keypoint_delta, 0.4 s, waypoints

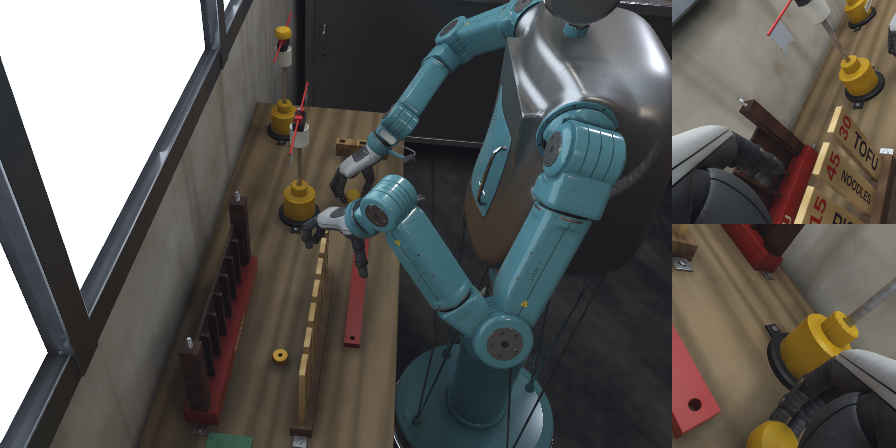R 82 1035 1231, 0 100 0, -97 0 -25, 34, tips 15 22 124, 21 70 126, 3 70 125. L 35 837 829, 0 100 0, 76 0 -65, 96, tips 15 12 123, 21 -106 124, 4 -106 125. Base. Camera 1065, 3 68 74, 100 -4 0

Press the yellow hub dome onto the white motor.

R500496500486499497515499505t501522494i499484495m501492497 L500500500500499500499500499 B500500499
